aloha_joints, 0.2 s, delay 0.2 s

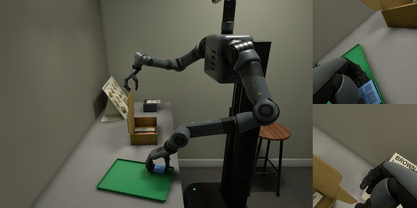R joints 33 49 -31 109 46 -82 49, 595 -199 1090, -20 13 -97, 98 -2 -20, 29, tips 17 24 123, 26 69 125, 6 70 124, -15 70 121. L joints -14 44 -20 103 32 -36 9, 455 329 840, 1 -4 -100, -97 24 -2, 52, tips 16 -6 123, 26 -75 125, 6 -75 124, -15 -73 121. Torso joints 816. Base. Camera 490 1115 1462, -4 -94 -35, -100 5 -2
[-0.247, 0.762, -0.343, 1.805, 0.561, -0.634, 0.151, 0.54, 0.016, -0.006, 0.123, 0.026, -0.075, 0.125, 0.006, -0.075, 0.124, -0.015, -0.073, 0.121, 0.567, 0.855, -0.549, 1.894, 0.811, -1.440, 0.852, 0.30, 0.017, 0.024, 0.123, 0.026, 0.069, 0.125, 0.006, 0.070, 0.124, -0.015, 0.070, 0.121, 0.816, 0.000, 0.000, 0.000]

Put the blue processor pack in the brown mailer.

[-0.274, 0.795, -0.311, 1.887, 0.568, -0.677, 0.178, 0.35, 0.017, -0.012, 0.123, 0.026, -0.070, 0.125, 0.006, -0.073, 0.124, -0.015, -0.071, 0.121, 0.565, 0.857, -0.547, 1.898, 0.812, -1.441, 0.852, 0.31, 0.017, 0.023, 0.124, 0.026, 0.069, 0.125, 0.006, 0.070, 0.124, -0.015, 0.070, 0.121, 0.816, 0.000, 0.000, 0.000]
